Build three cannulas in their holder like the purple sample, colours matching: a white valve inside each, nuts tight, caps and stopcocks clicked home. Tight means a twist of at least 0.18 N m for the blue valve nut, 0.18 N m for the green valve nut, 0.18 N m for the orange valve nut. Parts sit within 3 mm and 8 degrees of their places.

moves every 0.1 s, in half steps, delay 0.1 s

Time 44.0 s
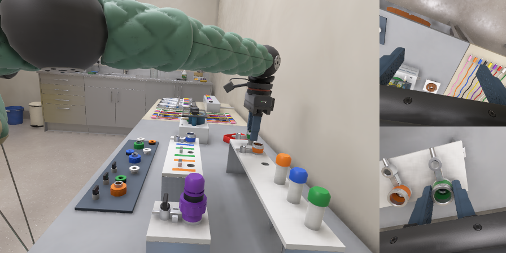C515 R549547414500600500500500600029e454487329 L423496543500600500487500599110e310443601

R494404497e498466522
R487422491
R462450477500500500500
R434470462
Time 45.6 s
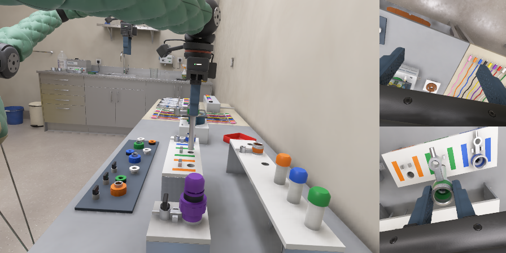C515 R503531391500600500500500600029e432480286 L423496543500600500487500599110e311443601

hold
hold
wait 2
R500498496
hold
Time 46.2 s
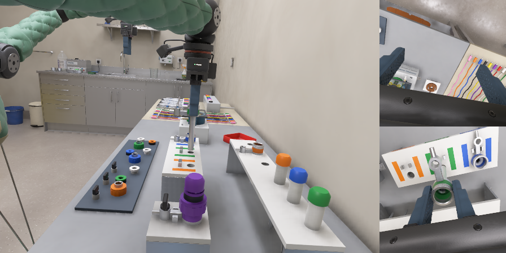C515 R503531391500600500500500600029e432480286 L423496543500600500487500599110e310443601

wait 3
R498500498
R498504498
R498508498
R498508496
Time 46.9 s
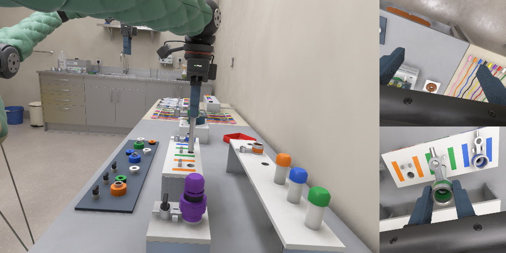C515 R503532391500600500500500600029e432481286 L423496543500600500487500599110e310443601

R498508496
hold
R498500498
hold
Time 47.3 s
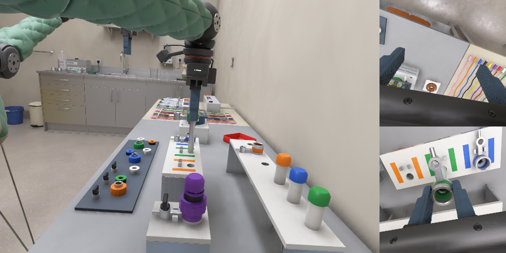C515 R503534390500600500500500600029e432482285 L423496543500600500487500599110e310443601

hold
R498524498
R498554498e511522507
R500578498e510530505
R500582498e513536507
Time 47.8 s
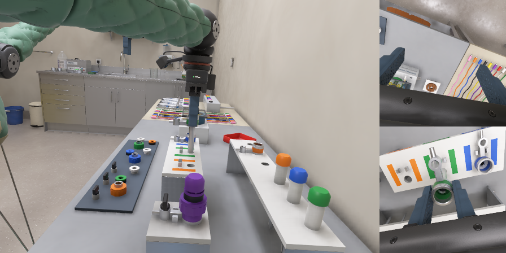C515 R503541390500600500500500600029e433485285 L423496543500600500487500599110e310443601

R498568498e510534505
R496548498
R496522500
hold
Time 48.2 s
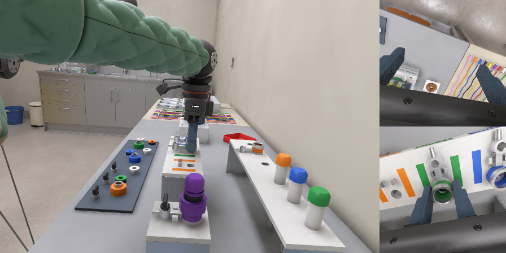C515 R503555390500600500500500600029e434490285 L423496543500600500487500599110e310443601

R498498498
hold
R498498498500500500515
hold
hold
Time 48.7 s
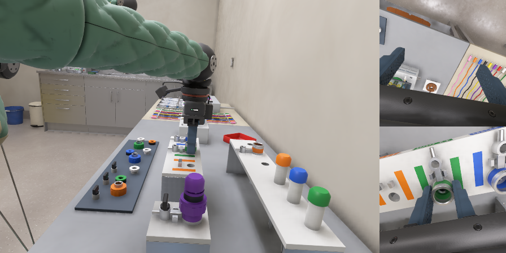C515 R503555391500600500500500600029e434490285 L423496543500600500487500599110e310443601

hold
R498494498
R498476498
R502456498
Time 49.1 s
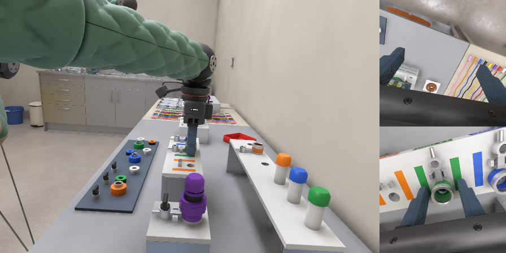C515 R503554391500600500500500600044e434489285 L423496543500600500487500599110e310443601

R518452500
R539460505
R567472508e530492548
R589480510e537494561
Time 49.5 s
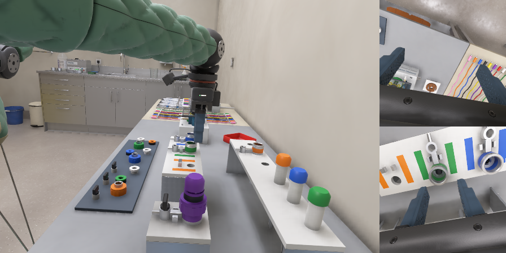C515 R511545392500600500500500600044e436486290 L423495543500600500487500599110e310443601

R600488513e542502571
R604492515e547508582
R600494513e545508584
R591496512
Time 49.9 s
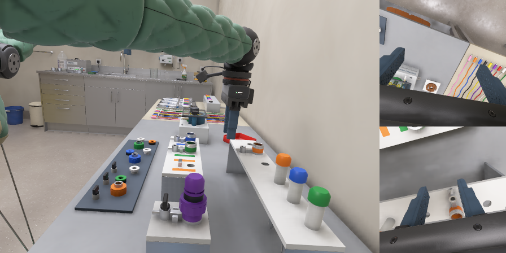C515 R533544395499600500500500600044e444486304 L423496543500600500487500599110e310443601

R573498510
R551500506
R524498500
R506496497
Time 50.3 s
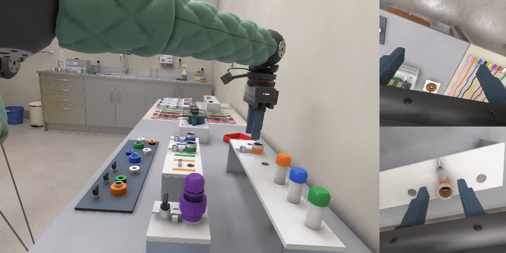C515 R544544397499600500500500600044e449487313 L423496543500600500487500599110e310443601

hold
hold
R514516499
R528536500
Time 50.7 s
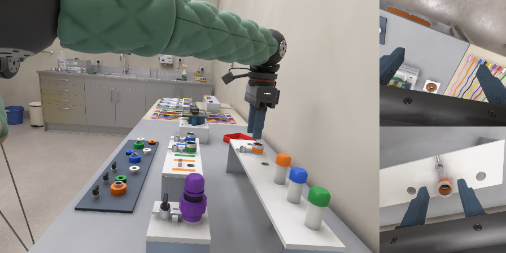C515 R545544397500600500500500600044e449487313 L423495543500600500487500599110e310443601

R524552498
R508548497
R498530496
R496508496502500498500
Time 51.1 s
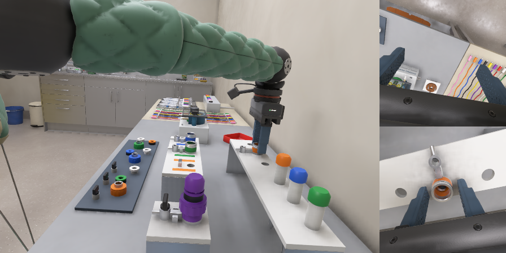C515 R549555397500600500500500600044e451493316 L423496543500600500487500599110e310443601

R496496498
hold
hold
hold
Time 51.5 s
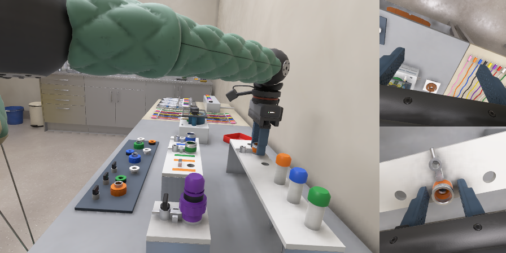C515 R549555397501600500500500600044e450493315 L423496543500600500487500599110e310443601

R500500498
hold
hold
R498496498
hold
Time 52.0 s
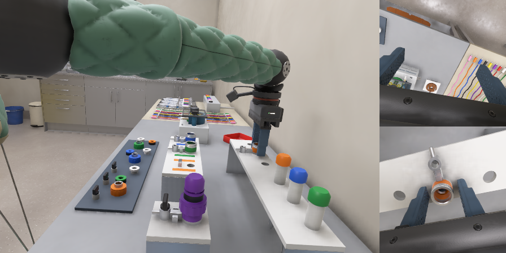C515 R549555397501600500500500600044e450493315 L423496543500600500487500599110e310443601

hold
R498498498500500500460
R498498498500500500460
R498496498500500500460
R498496498500500500490
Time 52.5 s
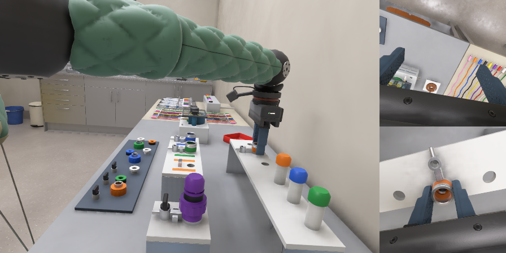C515 R549555397500600500500500600029e451493316 L423496543500600500487500599110e310443601

R498484498500500500490
R498462498500500500490
R498434498
R498410498e502464522
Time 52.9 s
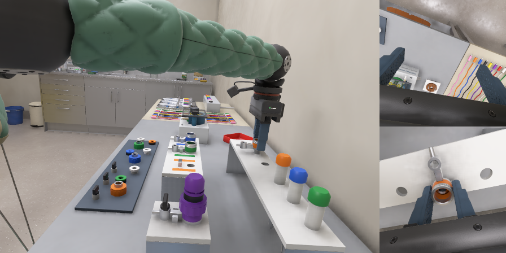C515 R549550397500600500500500600029e450492316 L423496543500600500487500599110e310443601

R498402498
R498408498
R487432491
R470454479
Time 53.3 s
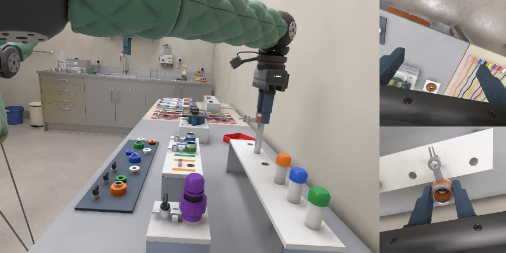C515 R548531397500600500500500600029e449482317 L423496543500600500487500599110e310443601

R447472464
R424482452
R413490447e463496427
R407494444
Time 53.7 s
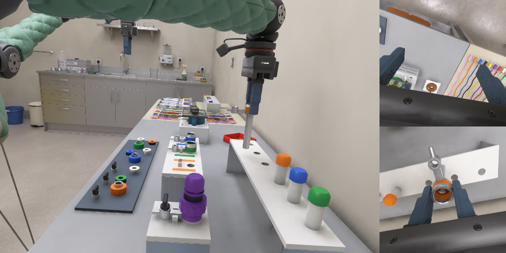C515 R534527388501600500500500600029e441479301 L423495542500600500487500599110e310443601

R405498446
R407502444
R411506445
R413510445e454514434
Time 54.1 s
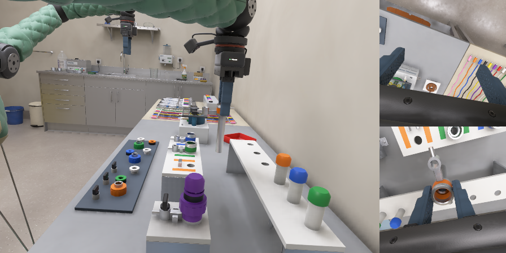C515 R515528378501600500500500600029e430481283 L423496543500600500487500599110e310443601

R428512456e464510451
R447514468e475508468
R468514483e491510487
hold
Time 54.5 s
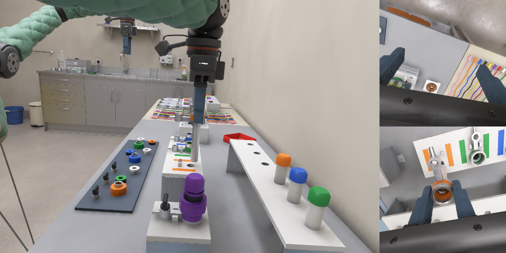C515 R504531371500600500500500600029e423482274 L423495542500600500487500599110e310443601

hold
R498496500
hold
hold
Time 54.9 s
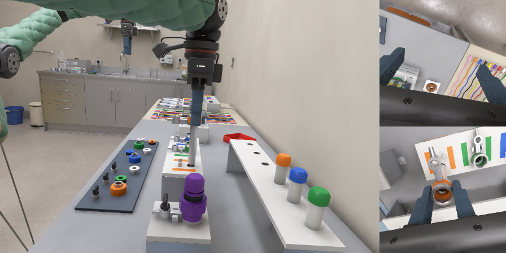C515 R504531371500600500500500600029e423482273 L423496543500600500487500599110e311443601

hold
R496496498
hold
hold
R498496498
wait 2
R498500498
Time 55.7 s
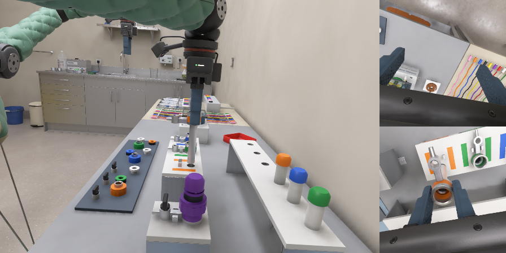C515 R504531371500600500500500600029e423482273 L423496543500600500487500599110e310443601

R498502498500502500500
R498506498
R498508498
R498508498
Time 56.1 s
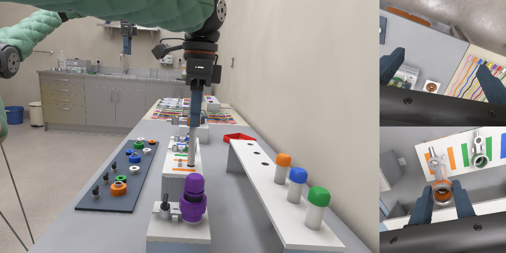C515 R504532371500600500501500600029e423483273 L423496543500600500487500599110e310443601

R498506498
hold
hold
hold
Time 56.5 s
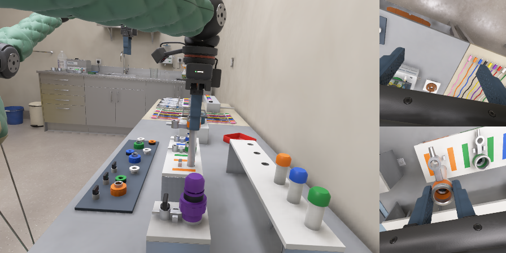C515 R504534371500600500501500600029e423484273 L423496543500600500487500599110e310443601

R498524498
R498552498
R498576498
R500582498e510534503
